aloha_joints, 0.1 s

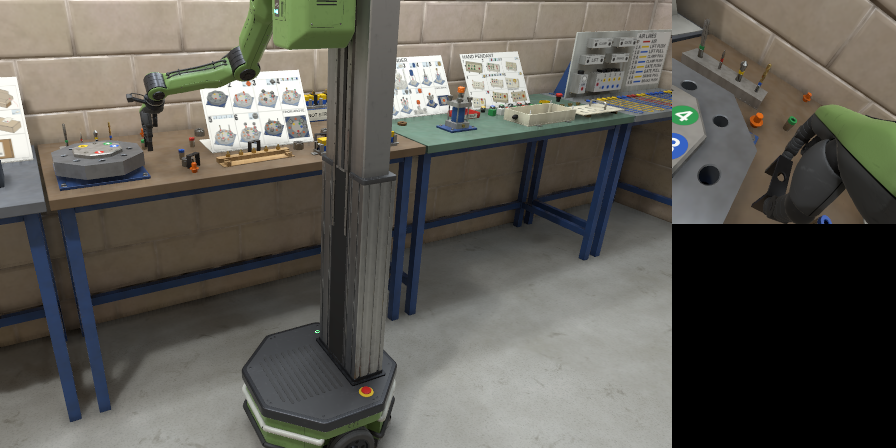R joints 0 41 79 -77 92, 395 -563 961, 5 -6 -100, -1 -100 6, 26, tips 15 18 124, 17 74 125, 6 44 67, -10 40 59. Torso joints 928. Base. Camera 684 1360 1472, -43 -80 -41, -89 46 3
[-0.005, 0.711, 1.377, -1.337, 1.614, 0.27, 0.015, 0.018, 0.124, 0.017, 0.074, 0.125, 0.006, 0.044, 0.067, -0.010, 0.040, 0.059, 0.928, 0.000, 0.000, 0.000]

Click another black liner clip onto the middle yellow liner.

[-0.114, 0.766, 1.591, -1.384, 1.594, 0.12, 0.018, 0.049, 0.115, 0.019, 0.043, 0.115, 0.006, 0.044, 0.065, -0.010, 0.041, 0.057, 0.928, 0.000, 0.000, 0.000]
